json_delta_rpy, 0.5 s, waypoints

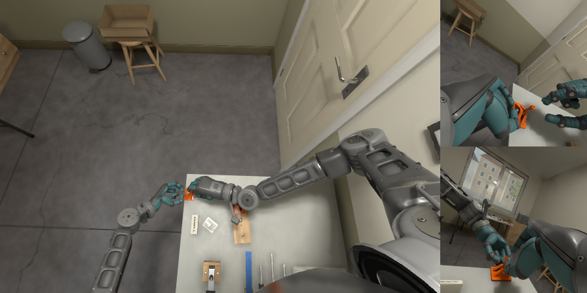R 357 1 67, 30 53 -79, 72 42 55, 14, tips 15 26 124, 15 66 125, 6 44 73, -10 41 65. L 383 38 10, -44 -82 -38, -89 34 30, 1, tips 17 -35 106, 18 -59 108, 6 -43 75, -10 -40 66. Base. Camera 208 -28 844, 31 -18 -93, -50 -87 0

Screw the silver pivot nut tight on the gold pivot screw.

{"right": {"position": {"x": 7.9, "y": 11.5, "z": 1.2}, "rotation": {"roll": -17.6, "pitch": 0.2, "yaw": 29.8}, "grip": 0.17, "thumb": {"thumb_x": 0.1, "thumb_y": -1.5, "thumb_z": 0.8}, "index": {"index_x": 0.0, "index_y": 3.3, "index_z": 0.8}, "middle": {"middle_x": 0.0, "middle_y": -0.2, "middle_z": 1.4}, "ring": {"ring_x": 0.0, "ring_y": -0.2, "ring_z": 1.5}}, "left": {"position": {"x": 0.0, "y": -0.1, "z": 0.1}, "thumb": {"thumb_x": 0.0, "thumb_y": -0.4, "thumb_z": 0.0}, "index": {"index_x": -0.2, "index_y": -0.3, "index_z": -0.2}, "middle": {"middle_x": -0.1, "middle_y": -0.2, "middle_z": 0.3}, "ring": {"ring_x": 0.0, "ring_y": -0.3, "ring_z": -0.2}}}
